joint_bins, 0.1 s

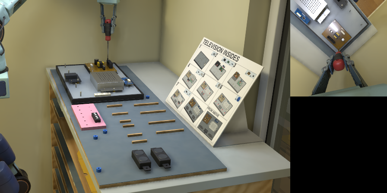R joints -54 59 -61 48 49 92 134, 575 346 213, 0 0 -100, -86 51 0, 30. Torso joints 396. Base. Camera 60 -1646 644, 32 88 -35, 95 -32 4

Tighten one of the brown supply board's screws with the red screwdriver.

129 125 135 129 122 126 88 30 128 128 128 128
